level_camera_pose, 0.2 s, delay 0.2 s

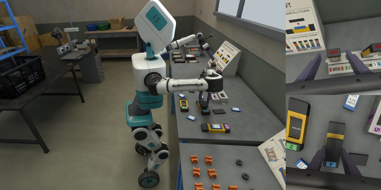R 425 714 983, 0 100 0, 100 0 -1, 48. L 636 532 1472, 57 82 -6, -10 0 -99, 81. Base. Camera 1595, -3 53 85, 100 6 0
R606678496500600500600500499048 L659633618557582494490500401081 B500500500

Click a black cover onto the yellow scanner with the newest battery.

R606681496500600500600500499038
